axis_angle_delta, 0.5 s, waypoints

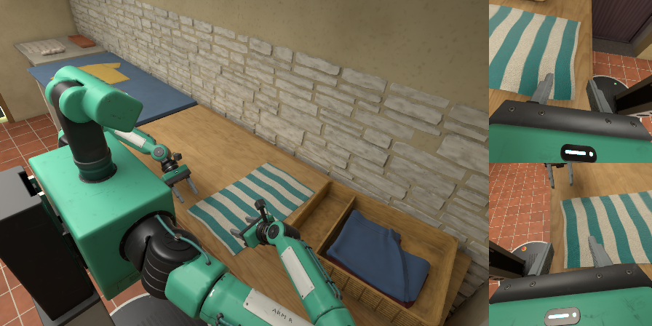R 380 -150 151, 4 83 -56, 100 1 8, 60. L 371 146 80, 1 -83 -56, -100 1 -3, 57. Base. Camera -73 -588 915, 57 55 -62, 72 -70 4

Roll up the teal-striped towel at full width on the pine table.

right position: -0.7 0.0 0.0; rotation: 0.14 0.98 -0.11 2.9
left position: 0.0 0.0 0.0
base: 0.0 0.0 0.0
